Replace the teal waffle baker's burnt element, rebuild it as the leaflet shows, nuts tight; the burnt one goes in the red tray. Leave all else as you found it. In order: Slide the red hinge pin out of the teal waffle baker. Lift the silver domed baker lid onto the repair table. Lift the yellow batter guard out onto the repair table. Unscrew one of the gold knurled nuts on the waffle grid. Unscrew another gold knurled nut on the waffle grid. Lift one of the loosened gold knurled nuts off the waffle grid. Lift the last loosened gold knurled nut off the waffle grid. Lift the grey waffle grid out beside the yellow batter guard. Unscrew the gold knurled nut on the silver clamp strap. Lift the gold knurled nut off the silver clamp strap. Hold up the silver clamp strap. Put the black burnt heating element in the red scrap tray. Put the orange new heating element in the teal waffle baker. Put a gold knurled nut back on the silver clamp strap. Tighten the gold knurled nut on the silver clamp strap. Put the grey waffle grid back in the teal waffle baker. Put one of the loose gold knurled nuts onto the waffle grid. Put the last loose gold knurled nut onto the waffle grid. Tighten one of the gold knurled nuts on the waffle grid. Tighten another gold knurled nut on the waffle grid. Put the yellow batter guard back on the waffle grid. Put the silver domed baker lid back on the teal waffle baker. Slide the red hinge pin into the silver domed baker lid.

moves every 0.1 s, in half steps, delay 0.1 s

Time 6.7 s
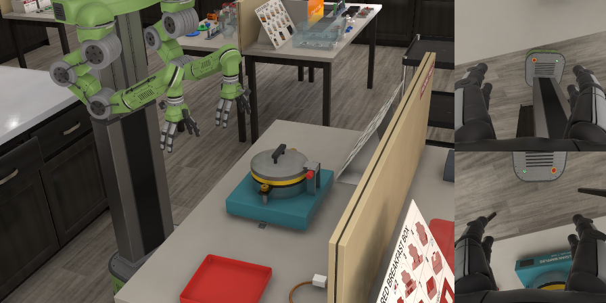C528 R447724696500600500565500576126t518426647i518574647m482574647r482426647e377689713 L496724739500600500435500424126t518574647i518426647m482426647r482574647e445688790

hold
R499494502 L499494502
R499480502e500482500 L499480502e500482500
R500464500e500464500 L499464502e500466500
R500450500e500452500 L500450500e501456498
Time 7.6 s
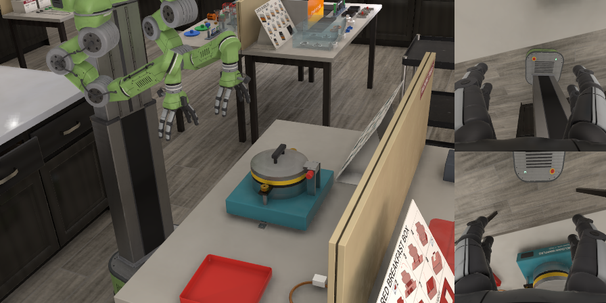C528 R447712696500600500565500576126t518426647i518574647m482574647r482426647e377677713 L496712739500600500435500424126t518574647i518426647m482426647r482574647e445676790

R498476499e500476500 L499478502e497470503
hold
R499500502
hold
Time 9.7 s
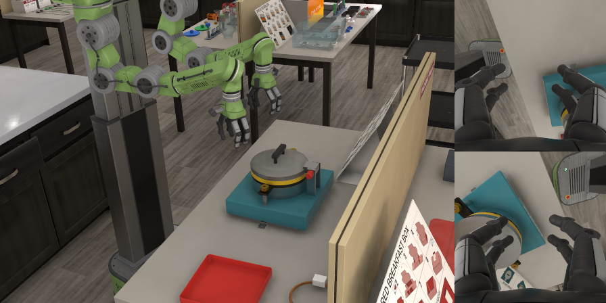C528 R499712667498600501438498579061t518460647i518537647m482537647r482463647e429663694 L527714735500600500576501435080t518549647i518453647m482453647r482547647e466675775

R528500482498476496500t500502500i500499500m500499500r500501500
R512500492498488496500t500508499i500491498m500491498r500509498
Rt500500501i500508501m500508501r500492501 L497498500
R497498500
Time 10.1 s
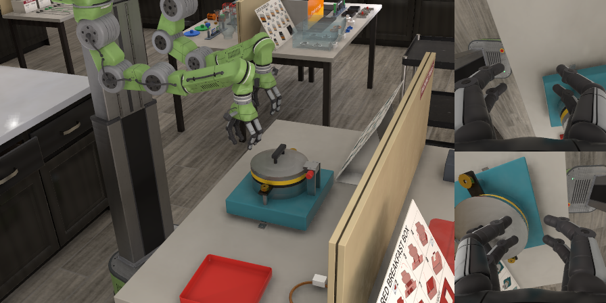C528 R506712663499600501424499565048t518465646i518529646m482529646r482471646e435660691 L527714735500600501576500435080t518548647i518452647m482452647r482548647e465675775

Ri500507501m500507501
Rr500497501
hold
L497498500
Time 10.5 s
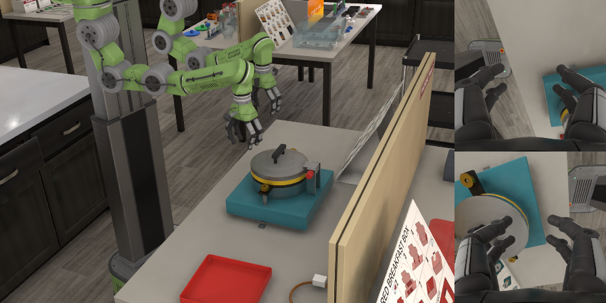C528 R506712663500600500424500565054t518465647i518535646m482535646r482465647e435661691 L527714735500600501576500435080t518548647i518452647m482452647r482548647e466675775

R494498501 L496498502
hold
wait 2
L497498500
B505497503
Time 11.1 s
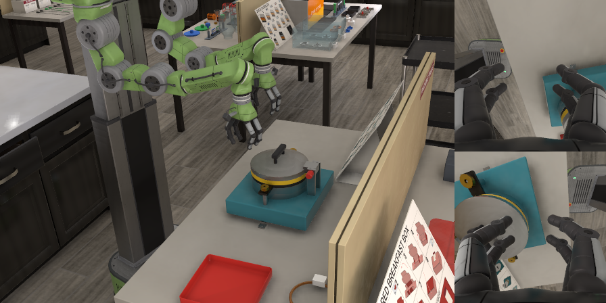C528 R506712663500600500424500565054t518465647i518535646m482535646r482465647e434661691 L527714735500600501576500435080t518548647i518452647m482452647r482548647e465675775

B513492507
B522486513
L501500490500500500500 B531480518
B539475522
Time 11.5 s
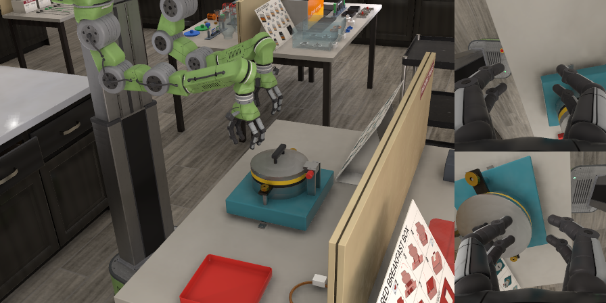C528 R509711661500600500423501563054t518465647i518535646m482535646r482465647e438661686 L529714734500600500577500437080t518548647i518452647m482452647r482548647e467675771

B546472526
R501502496 B550470528
B553468530
B553467531
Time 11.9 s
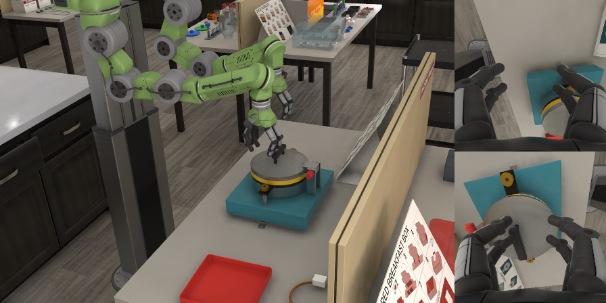C528 R523712647500600500418500558054t518465647i518535646m482535646r482465647e450661669 L538714721500600500582500443080t518548647i518452647m482452647r482548647e473675755

B553468531
B550470529
B546472526
B540475523
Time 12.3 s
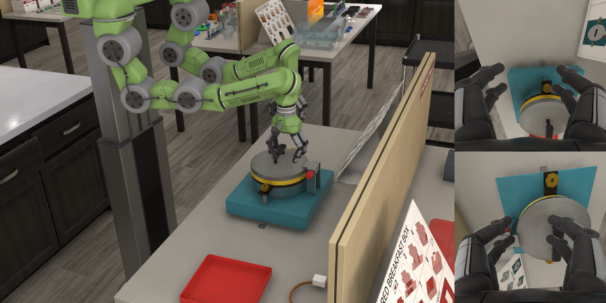C528 R542712634500600500413500550054t518465647i518535646m482535646r482465647e467661649 L549714709500600500587500450080t518548647i518452647m482452647r482548647e482675738

B533479519
B524485514
B515491509
hold
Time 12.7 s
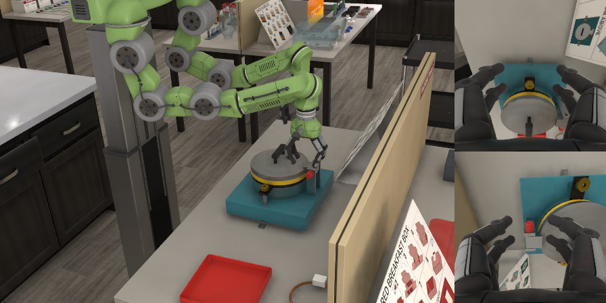C528 R555713625500600501411500545054t518465647i518535646m482535646r482465647e478661637 L558714701500600500589500455080t518548647i518452647m482452647r482548647e488675726

L494498509
hold
hold
hold
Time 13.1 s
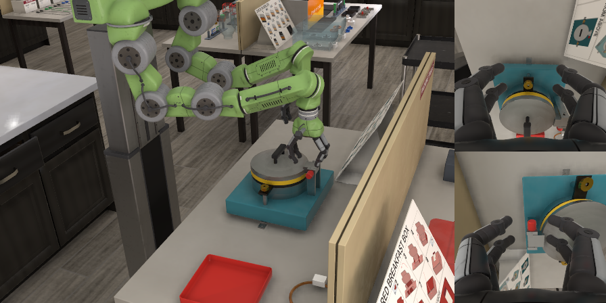C528 R555712626500600500410500544054t518465647i518535646m482535646r482465647e479661636 L558714701500600500590500456080t518548647i518452647m482452647r482548647e488675725

hold
hold
hold
hold
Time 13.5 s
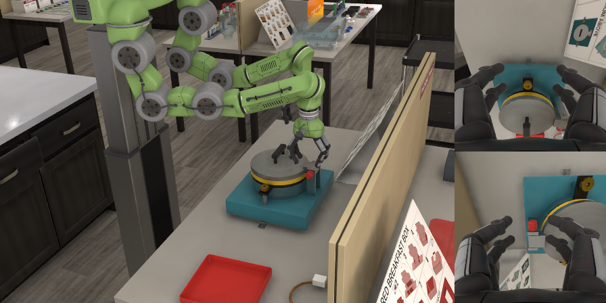C528 R556712625500600500410500545054t518465647i518535646m482535646r482465647e480661636 L559714701500600500590500456080t518548647i518452647m482452647r482548647e489675725

hold
E506509
E520530
E535551
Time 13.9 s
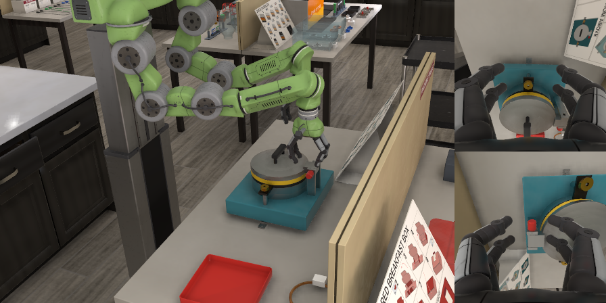C528 R555712626500600500410500545054t518465647i518535646m482535646r482465647e479661636 L558714701500600500590500456080t518548647i518452647m482452647r482548647e489675725

E540559
E531545
hold
hold
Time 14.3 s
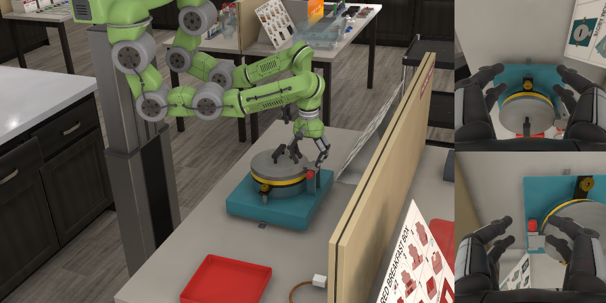C528 R556712626500600500410500545054t518465647i518535646m482535646r482465647e480661636 L558714701500600500590500456080t518548647i518452647m482452647r482548647e489675725

hold
hold
hold
hold
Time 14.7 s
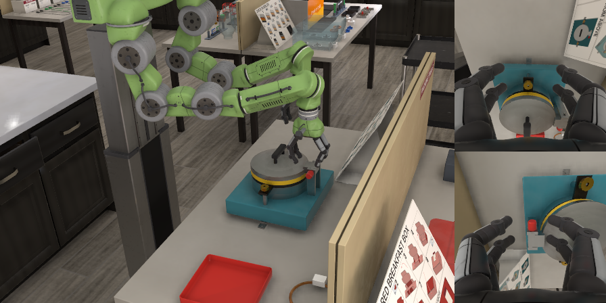C528 R556712626500600500410500545054t518465647i518535646m482535646r482465647e479661636 L558714701500600500590500456080t518548647i518452647m482452647r482548647e489675725

R496510502t500502500i500498500m500498500r500502500
R496524506t500505500i500495500m500495500r500505500
R496544511r500505500
R497556513t500505500i500495500m500495500r500505500
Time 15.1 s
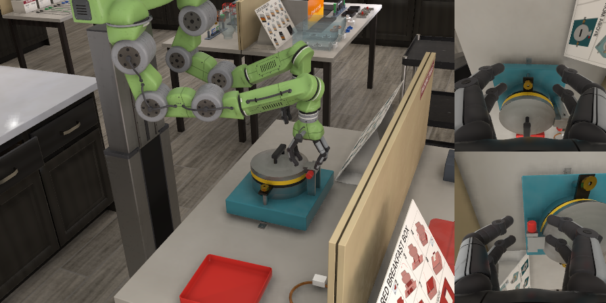C528 R556716627500600500410500544048t518468647i518532646m482532646r482467647e479662636 L558714701500600500590500456080t518548647i518452647m482452647r482548647e489675725

R499556512t500505500i500495500m500495500r500506500
R499550507t500505500i500495500m500495500r500506500
R497538504499500498500t500505500i500495500m500495500r500506500
R496526502t500505500i500495500m500495500r500506500
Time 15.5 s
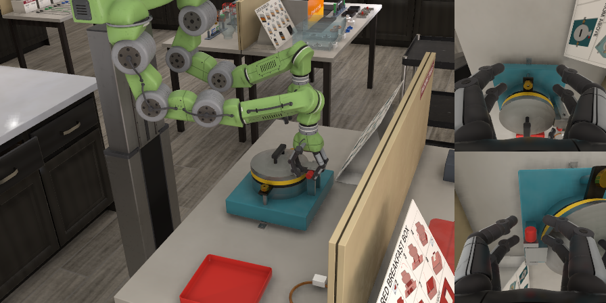C528 R556727628500600500410500545037t518474647i518527646m482527646r482474647e479668637 L558714701500600500590500456080t518548647i518452647m482452647r482548647e489675725

R496512502t500505500i500496500m500496500r500506500
Rt500505500i500496500m500496500r500506500
Rt500505500i500496500m500496501r500506500
R497500499t500505500i500496500r500506500
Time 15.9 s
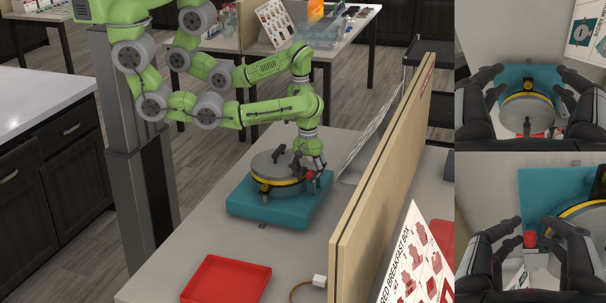C528 R556730629500600500410500545025t518480647i518522646m482521646r482481647e479669637 L558714701500600500590500456080t518548647i518452647m482452647r482548647e489675725

Rt500505500i500496500m500496500r500506499
Rt500505500i500496500m500495500r500501499
Rt500505500i500496500m500499499
Rt500505500i500496500
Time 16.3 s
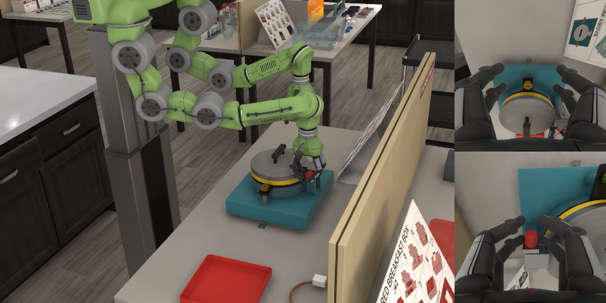C528 R556730629500600500410500545015t518487647i518517646m482518647r482483647e478670637 L558714701500600500590500456080t518548647i518452647m482452647r482548647e489675725

Rt500505500i500496500m500500499
Rt500505500i500496500r500501500
Rt500505500i500496500r500500501
Rt500504500i500496500m500500501r500500501
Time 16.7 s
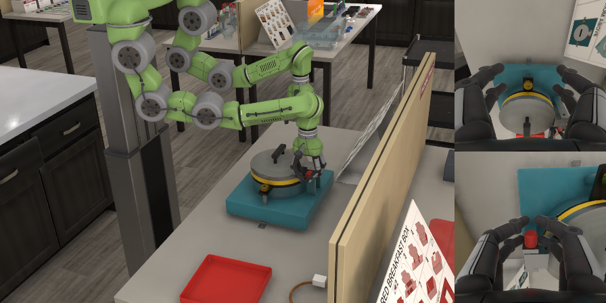C528 R556730629500600500410500545004t518493647i518513646m482519646r482483647e478670637 L558714701500600500590500456080t518548647i518452647m482452647r482548647e489675725

Ri500495500m500500501r500501500
Ri500495500m500499500r500501499 L496498497
Ri500495500m500500499 L492498488
Ri500499499m500497499r500502499e502502499 L484496472e496492496
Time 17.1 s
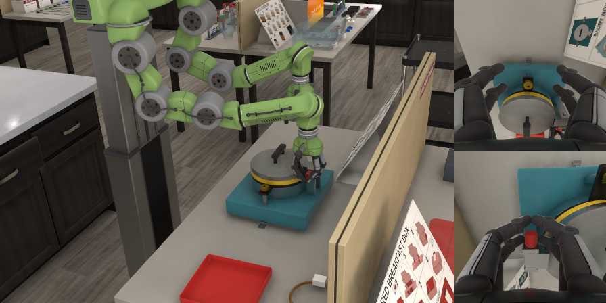C528 R556730629500600500410500545000t518495647i518509647m482519647r482483647e478670637 L558714701500600500590500456080t518548647i518452647m482452647r482548647e489675725

Rt500504498i500495497m500493498r500507498 L470494448e493494490
L456492426e492498484
Rt500504498i500495498 L447494410e493502481
R496498497 L445492402e496498478
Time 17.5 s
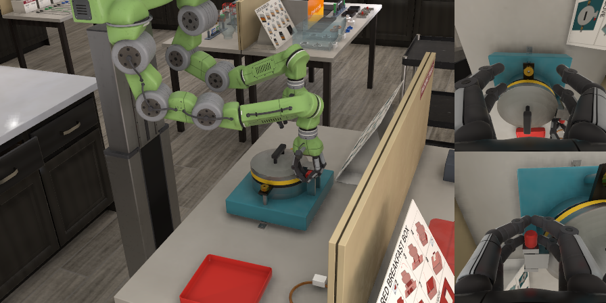C528 R556730629500600500410500545000t518496646i518508646m482518647r482484646e478670637 L552713689500600501590500456080t518548647i518452647m482452647r482548647e487674723

R493498490 L443490399e500492473
R488498479e498498496 L444490401e503490470
R483500470 L447492406e504494467
R478500464 L451494415
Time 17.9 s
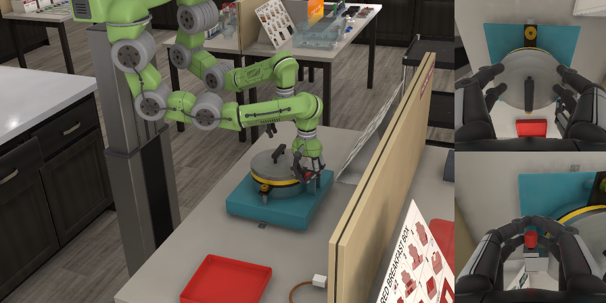C528 R554730626500600500410500545000t518496646i518508646m482518647r482484646e478670636 L541711668501600501590500456080t518548647i518452647m482452647r482548647e486673718

R477498462i500496498 L464494437
R479496461 L479494461
R477500458 L489496483
R474500453
